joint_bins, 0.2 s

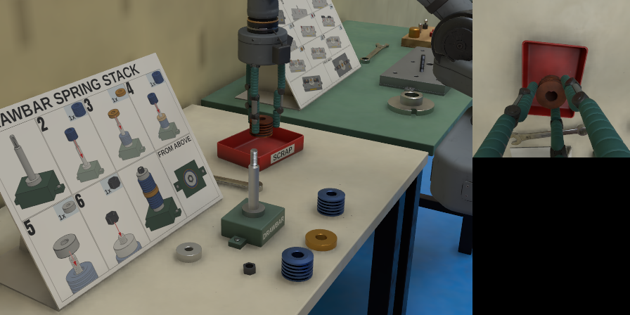R joints 40 -40 40 94 -14 54 -141, 585 -100 75, 0 0 -100, -80 -59 0, 49. Torso joints 751. Camera -71 1151 631, 45 -79 -41, -87 -50 0

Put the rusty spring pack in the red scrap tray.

128 128 133 129 130 122 130 78 128
